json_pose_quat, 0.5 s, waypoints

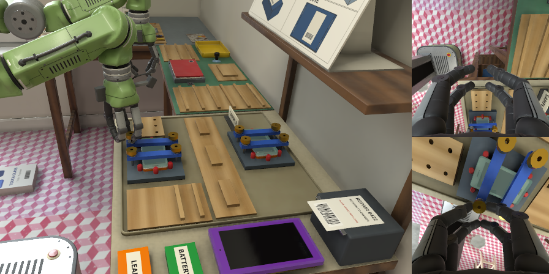R 440 -90 74, 2 0 -100, 39 -92 1, 20, tips 18 -19 147, 18 17 146, -18 6 143, -18 -7 143. L 500 217 121, 0 0 -100, 100 -4 0, 21, tips 19 19 147, 18 -18 146, -18 -18 146, -18 18 146. Base. Camera 461 -825 512, 21 83 -52, 98 -21 5
{"right": {"position": [0.440, -0.090, 0.074], "rotation": [0.002, 0.980, 0.201, 0.010], "gripper": 0.020, "thumb": [0.018, -0.019, 0.147], "index": [0.018, 0.017, 0.146], "middle": [-0.018, 0.006, 0.143], "ring": [-0.018, -0.007, 0.143]}, "left": {"position": [0.500, 0.217, 0.121], "rotation": [0.002, 0.721, 0.693, 0.001], "gripper": 0.021, "thumb": [0.019, 0.019, 0.147], "index": [0.018, -0.018, 0.146], "middle": [-0.018, -0.018, 0.146], "ring": [-0.018, 0.018, 0.146]}, "base": [0.000, 0.000, 0.000]}

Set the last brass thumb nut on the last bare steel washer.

{"right": {"position": [0.441, -0.089, 0.069], "rotation": [0.002, 0.980, 0.201, 0.011], "gripper": 0.005, "thumb": [0.018, -0.009, 0.144], "index": [0.017, 0.003, 0.141], "middle": [-0.018, 0.002, 0.142], "ring": [-0.018, -0.003, 0.141]}}
